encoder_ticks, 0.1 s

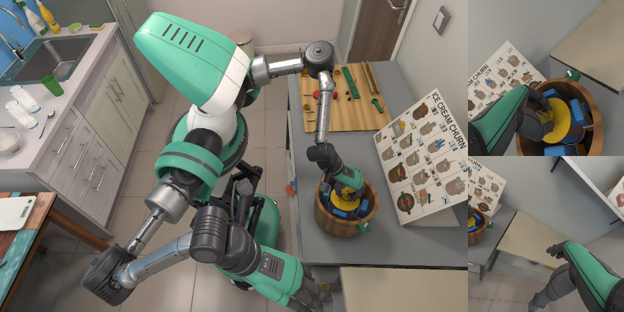R joints 74 102 -24 114 -78 93 -160, 347 -414 431, 0 0 -100, 100 -1 0, 96, tips 15 -12 123, 21 106 124, 4 106 125, -13 107 122, -28 104 102. L joints 109 18 -108 106 60 -75 100, 484 -36 148, 1 -2 -100, -100 -7 -1, 16, tips 14 -30 124, 23 -61 125, 6 -60 124, -10 -43 56, -22 -41 51. Torso joints 272. Base. Camera 368 -541 1004, -29 53 -80, 94 32 -13
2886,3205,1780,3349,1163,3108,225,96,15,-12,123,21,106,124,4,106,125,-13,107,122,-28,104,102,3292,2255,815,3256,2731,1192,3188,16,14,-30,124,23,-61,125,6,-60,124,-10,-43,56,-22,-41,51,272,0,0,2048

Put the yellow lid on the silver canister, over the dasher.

2885,3203,1782,3348,1162,3110,225,96,15,-12,123,21,106,124,4,106,125,-13,107,122,-28,104,102,3293,2255,816,3259,2734,1189,3187,3,14,-29,124,23,-60,125,6,-59,124,-10,-44,56,-21,-41,51,271,0,0,2048
